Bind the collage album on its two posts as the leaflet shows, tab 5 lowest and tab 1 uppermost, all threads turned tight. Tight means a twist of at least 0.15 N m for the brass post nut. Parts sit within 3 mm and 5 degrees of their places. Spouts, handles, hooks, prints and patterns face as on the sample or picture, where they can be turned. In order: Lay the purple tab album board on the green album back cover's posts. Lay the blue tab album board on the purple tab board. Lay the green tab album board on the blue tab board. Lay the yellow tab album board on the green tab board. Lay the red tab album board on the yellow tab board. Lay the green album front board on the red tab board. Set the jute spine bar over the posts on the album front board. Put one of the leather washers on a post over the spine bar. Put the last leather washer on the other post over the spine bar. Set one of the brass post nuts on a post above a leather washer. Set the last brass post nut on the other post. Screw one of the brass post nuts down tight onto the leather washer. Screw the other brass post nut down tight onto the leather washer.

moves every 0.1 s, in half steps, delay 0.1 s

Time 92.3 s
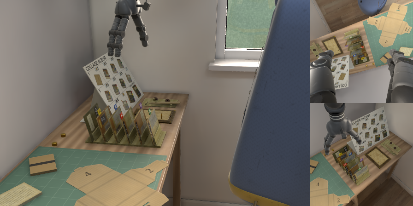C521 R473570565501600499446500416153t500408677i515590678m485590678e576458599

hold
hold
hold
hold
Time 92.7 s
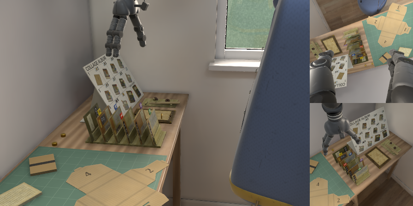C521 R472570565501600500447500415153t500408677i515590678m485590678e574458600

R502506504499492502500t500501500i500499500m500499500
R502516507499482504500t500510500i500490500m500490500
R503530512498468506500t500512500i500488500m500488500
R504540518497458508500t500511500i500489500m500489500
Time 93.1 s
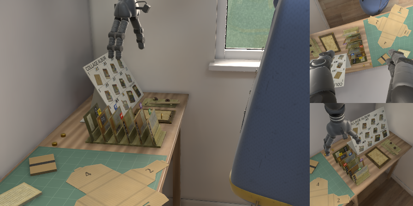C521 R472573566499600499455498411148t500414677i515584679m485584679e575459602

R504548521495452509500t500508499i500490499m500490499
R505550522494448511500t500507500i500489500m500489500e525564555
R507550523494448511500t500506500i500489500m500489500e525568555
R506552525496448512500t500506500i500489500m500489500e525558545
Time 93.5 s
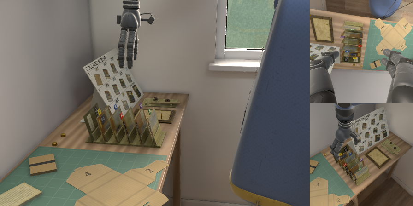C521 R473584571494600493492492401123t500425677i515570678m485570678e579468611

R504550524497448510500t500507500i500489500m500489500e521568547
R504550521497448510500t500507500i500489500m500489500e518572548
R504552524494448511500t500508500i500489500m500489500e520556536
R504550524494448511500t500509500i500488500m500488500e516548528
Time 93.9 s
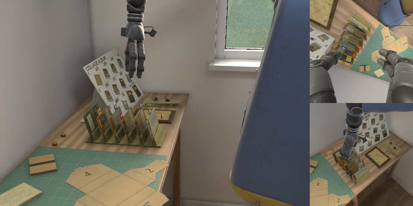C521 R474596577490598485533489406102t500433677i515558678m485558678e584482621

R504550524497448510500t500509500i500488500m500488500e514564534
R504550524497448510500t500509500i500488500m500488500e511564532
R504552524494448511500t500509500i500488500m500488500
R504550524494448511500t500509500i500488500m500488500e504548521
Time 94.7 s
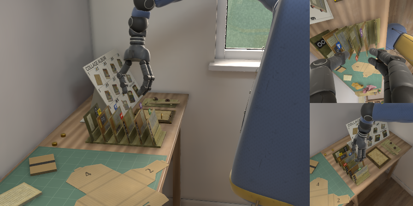C521 R475619589494595470591493460051t500456677i515529678m485530678e586503631

R503530512498466506500t500513500i500494500m500494500e491536511
R504518508499478504500t500513500i500495500m500495500e494530508
R503508502500490503500t500513500e496520505
Rt500503499i500496499m500496499e500508503
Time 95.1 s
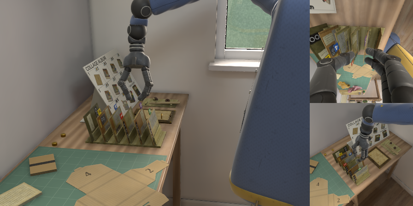C521 R475626592497594466598497482027t500471677i515520679m485520679e583510632

Rt500512495i500489496m500489496
Rt500503499i500498499m500498499
Rt500513496i500493497m500493497
Rt500517494i500489496m500489496
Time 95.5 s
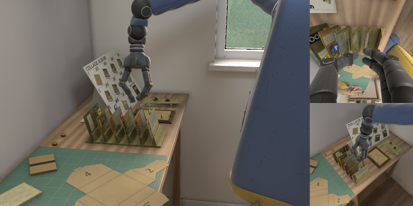C521 R475626592497594466598497482011t500480675i515514676m485514676e584510633

R498494496t500497501i500503501m500503501
Rt500493504i500508503m500508503
hold
R501496496
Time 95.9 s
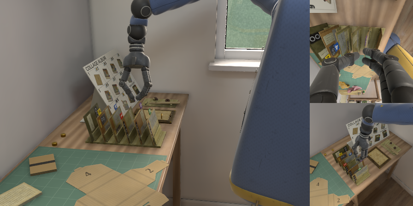C521 R475626592497594466598497482011t500482675i515515677m485515677e583510632

hold
hold
R505512494
R509528489
R512540489502500501500
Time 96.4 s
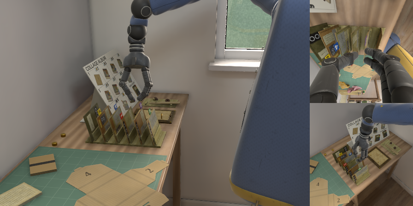C521 R476627591497594467598497482016t500480677i515518678m485518678e583511633

R513544490
R513542493
R511538493
R508528496
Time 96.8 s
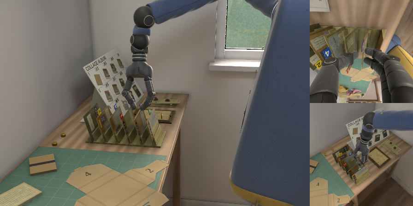C521 R478637590496594467598497482016t500480677i515518678m485518678e584516634

R505516497t500504500i500496500m500496500e500510503
R502506497t500505500i500495500m500495500e497504500
R502502497t500505500e497504500
Rt500505500i500495500m500495500e502504501
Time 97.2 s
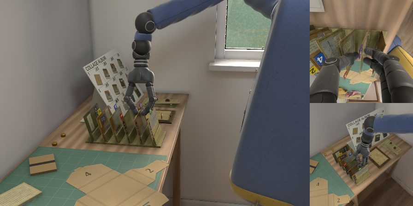C521 R479641589496594467598498482011t500483677i515516678m485516678e584518635

R502500497t500505500i500495500m500495500
Rt500505500i500495500m500495500
Rt500500499i500499500m500495500
Rt500503499i500498499m500499500
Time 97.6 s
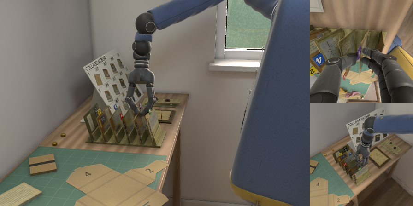C521 R479642589496594467598498482001t500488677i515512678m485510678e584518635

R500498497t500507497i500494498m500497498
R500494497t500512495i500491496m500494496
R494480498498500496500m500493496
R488462498497500488500t500511495i500490496m500492497
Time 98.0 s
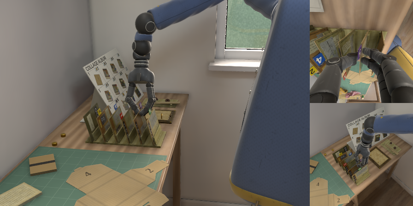C521 R479641589497594467598497481000t500489676i515511678m485509677e584518635

R483436499496500482500
R477412500498500480500e441446471
R474396500498500483500e445436467
R476396504496502486500e452442467
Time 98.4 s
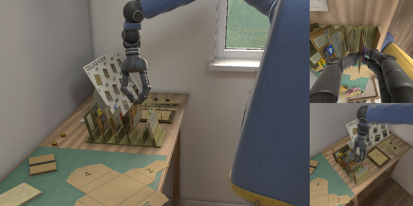C521 R475626590508593465597485481000t500490676i515510678m485509678e575510631

R491418521487512484500
R506446541479524481500
R521482557475534480500
R532508563471540482500
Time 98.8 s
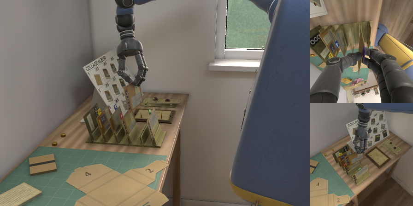C521 R474611596514587453591470472000t500490676i515510678m485509678e570502627

R537520563468542482500
R537522563471542482500e524544519
R538520561471540482500e522534515
R538518561471540482500e525544517
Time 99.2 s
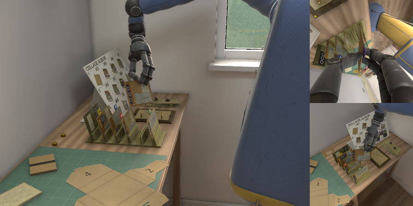C521 R481616611507572431574450454000t500490676i515510678m485509678e577513632

R538520561471542482500e526554518
R538522561471542482500e528556517
R538524561470542484500e536554516
R538526558471542485500
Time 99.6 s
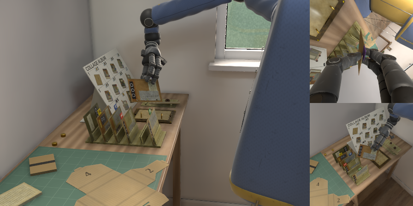C521 R489620625491555417549430448000t500490676i515510678m485509678e586523636

R538530558472540483500
R538534558471540485500e553576514
R535536553471540485500e567582509
R537536550474538484500e573582507
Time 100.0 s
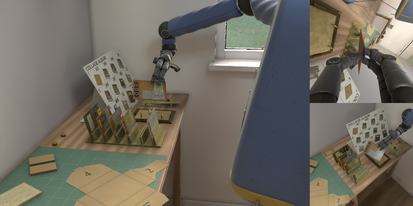C521 R496627639471539413524414454000t500490676i515510678m485509678e599538640

R532534546477534487500e564578503
R527530540479530488500e557574496
R519524528485524493500e542564498
R512518514492514497500t500509496m500491496e518540496
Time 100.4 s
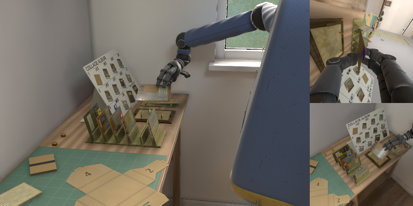C521 R502635649454528416504406467000t500490676i515510678m485509678e615554641

R505514504497506498500
R500514497
R499508494500502500500
hold
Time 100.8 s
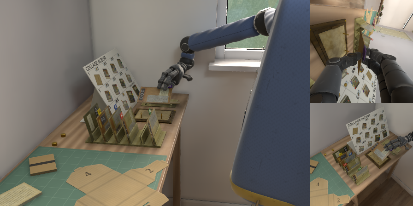C521 R503638651451526417502405469000t500490676i515510678m485509678e618560640

hold
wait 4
R499496494
hold
hold
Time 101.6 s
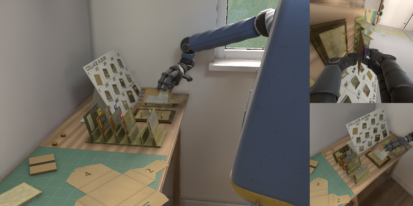C521 R503638651450526417501405469000t500490676i515510678m485509678e619561640

R499504494
R498512493
R495516493
R497516495
R497516495
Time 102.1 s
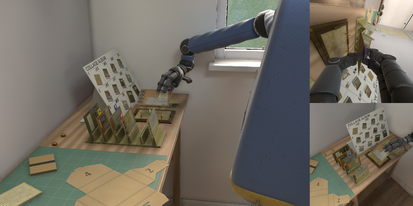C521 R503641650450526417501405469000t500490676i515510678m485509678e618562640

R497518495
R497518495
R497516495
R497514495501502498500
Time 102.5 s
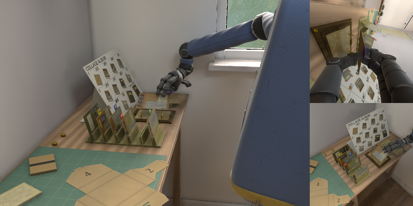C521 R502646650450526417502405469000t500490676i515510678m485509678e616565640

R497514495
R498512496
R498508496500500500500
R501506496
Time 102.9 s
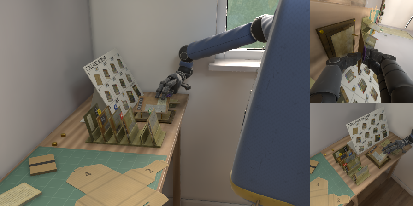C521 R501650650450527418501405469000t500490676i515510678m485509678e615567640

R501504496
R501504496502500497500
R501506496505502497500
R501504496507502495500
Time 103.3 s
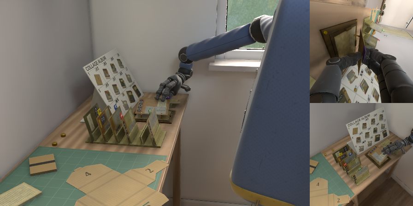C521 R501652650450528418500405468000t500490676i515510678m485509678e614567640

R501504496508502493500
hold
Rt500508497i500491496m500490495
hold
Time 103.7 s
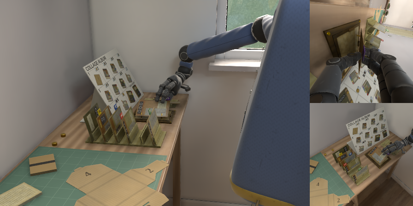C521 R501653650450533420496407464000t500490676i515510678m485509678e616567640

hold
R501498496505502497500
R501500496511502493500
R504500495517504491500
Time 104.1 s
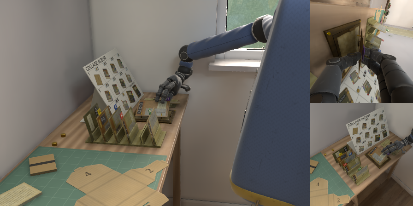C521 R501654650450535420495407463000t500490676i515510678m485509677e617567640

R502500497523504487500
R502504497526504483500
R500506497528506481500
R498508499526506483500
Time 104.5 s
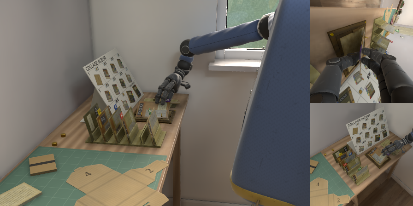C521 R501655650453551428485415449000t500489676i515509677m485509677e623564640

R500510500524506483500
R501510498517504485500
R501506498510502490500t500508497i500494498m500494498
Rt500503498i500498499m500498499
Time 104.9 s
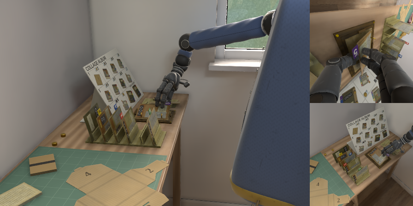C521 R501658651457568440474427437000t500487677i515509677m485509677e626561639

R501500498t500500499i500501500m500501500
R502498501t500499499i500502500m500502500
R502496501t500498499i500503500m500504500
R502494507505502497500t500497499i500504500m500504500
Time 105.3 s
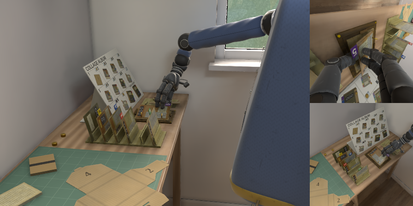C521 R501659651458569441472429436003t500485677i515511677m485510677e626561639

R504494511508502496500t500494499i500507500m500508500
R504492514508500496500t500495500m500506501
R505488517508500496500t500497500
R504474521505500497500
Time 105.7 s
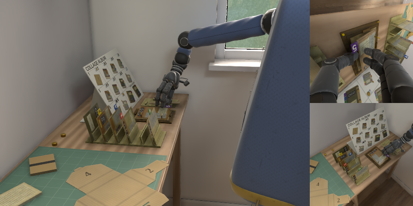C521 R502659654459573445470432433015t500480676i515517677m485517677e625560640

R506464525t500501500
R505466522
R503472515
R502484507
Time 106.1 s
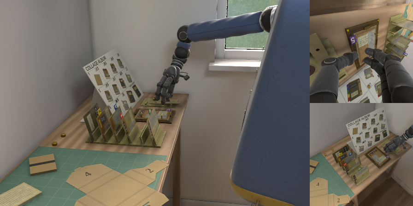C521 R503653660460575446469434431016t500480676i515519678m485518678e624557640

hold
hold
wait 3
R501496498
hold
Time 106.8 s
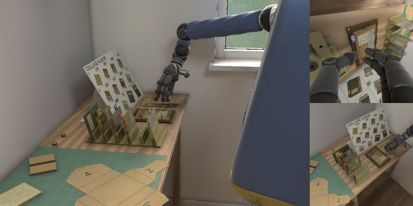C521 R503652661460575446469434431016t500480676i515519678m485518678e623556640

hold
hold
R493490487503494502500
R483484474506486505500
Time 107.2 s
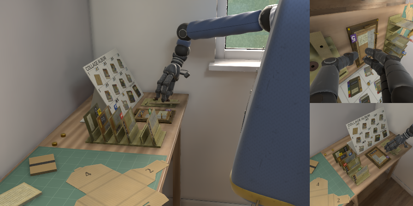C521 R503652661461575446470434431016t500480676i515519678m485518678e623556640

R468474457511474509500
R458466444514464511500e452478506
R451464433516458512500e443474504
R449460429514456514500e439474506
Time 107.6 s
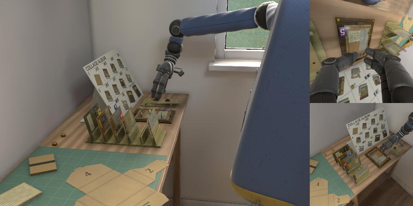C521 R495646651467577445491439421016t500480676i515519678m485518678e618553641

R449460426516454515500
R448458428516454515500
R449460429517454514500
R448460428517454514500e433466498
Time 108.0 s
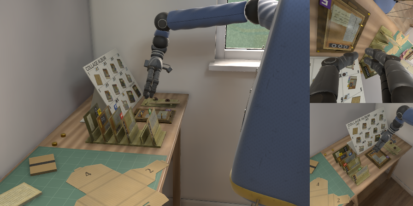C521 R484638635477580445526451417016t500480676i515519678m485518678e607547641

R448462428516454515500e432446492
R448464428516454515500e427444488
R449468426517454514500e426458487
R449472426517456514500e427468486
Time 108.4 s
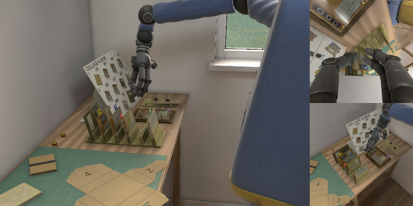C521 R473631620487585449560466427016t500480676i515519678m485518678e593536639

R450480427516456515500e433474485
R449484429516456515500e428472481
R449488426516456515500e429472480
R449490426516456515500
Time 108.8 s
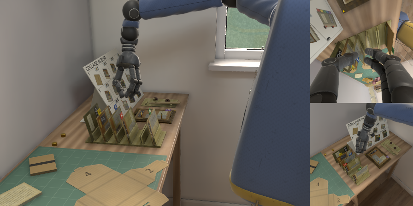C521 R462628605493590457584482449016t500480676i515519678m485518678e579529636

R452496431514458514500
R459500439514462511500
R470500454511472509500
R481498469507482508500
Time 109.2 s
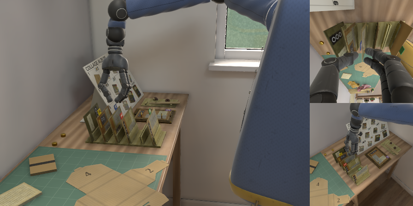C521 R452628591497594465597495476016t500480676i515519678m485518678e564523631

R493498487
R499496494
R501496496500500500500
hold
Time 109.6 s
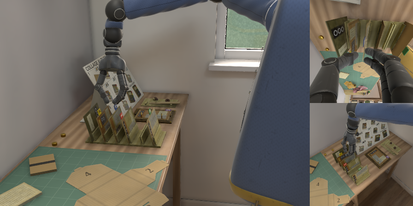C521 R451628588496594466598497481016t500480676i515519678m485518678e561523629

R500500497
R501510498
R504522498
R507534498
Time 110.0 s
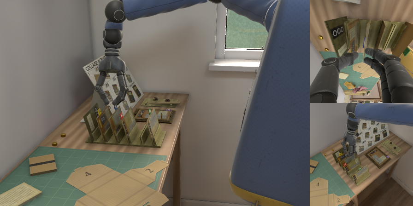C521 R451630588496594466598497481016t500480676i515519678m485518678e561523629

R510540497502500501500
R511538496
R509530495e500516503
R507520495
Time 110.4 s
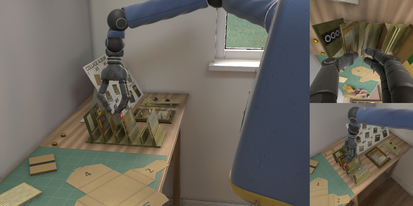C521 R452638588496594467598498481016t500480676i515519678m485518678e562528631

R505512497t500504500i500497500m500496500
R504508498i500496500m500495500
Rt500505500m500495500
R502500497t500505500i500496500m500495500
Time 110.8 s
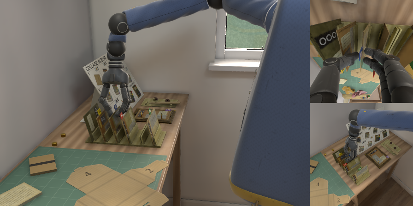C521 R453642588496594467598498481010t500483676i515516678m485515678e562529631

Rt500504500i500496500m500495500
Rt500505500i500496500m500495500
Rt500505500i500496500m500495500
Rt500501500i500501500m500499500
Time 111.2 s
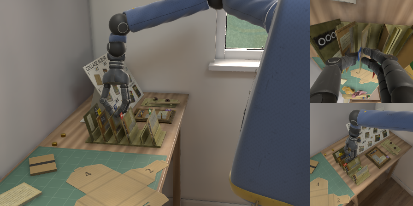C521 R453642588496594467598498481001t500488677i515513678m485510679e562530631

Rt500503498i500497499m500496498
R500496497t500508496i500494497m500493496
R494480498499500494500t500511494i500491496m500490495
R488460498497500488500t500510495m500491496
R481434498496500482500t500510495i500492497e441456468
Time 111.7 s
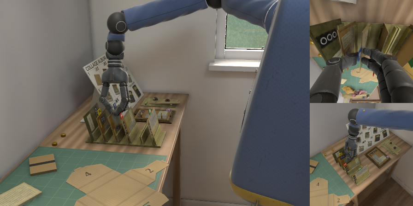C521 R453639588499594466598495482000t500490676i515512677m485509678e561529630

R477412500496500479500t500510496e429420451
R473396499496500482500e430396440
R479396504497502485500m500491496e445402441
R511418522490514484500e481442469
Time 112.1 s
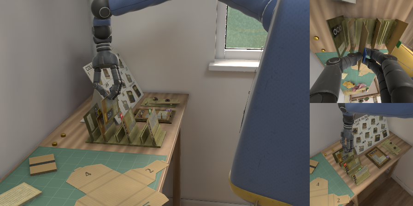C521 R448621589511592463596481481000t500491675i515511677m485509678e548512621

R546452539481526482500e517478501
R573492553474534482500e550514530
R588516557472538483500
R592526555471538482500
